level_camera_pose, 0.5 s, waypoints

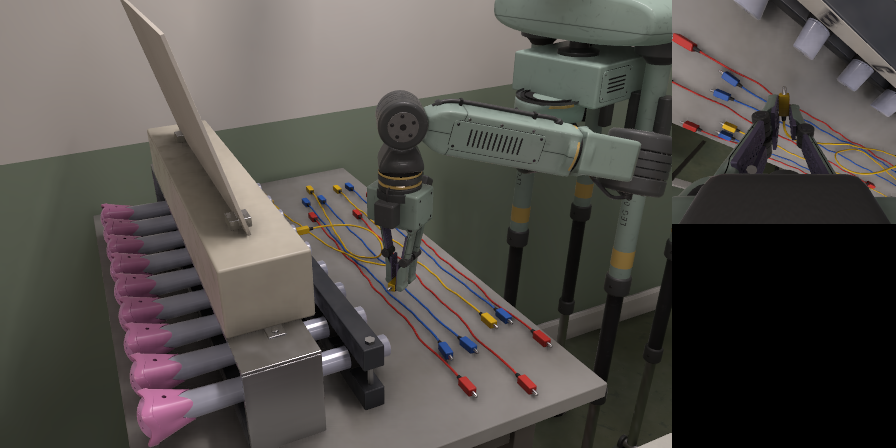R 78 501 821, 0 100 0, -82 0 57, 12. Base. Camera 600, -2 45 89, 100 4 0
R519625455500600500418500557012 B500500500

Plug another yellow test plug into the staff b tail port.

R519630452500600500445500584000
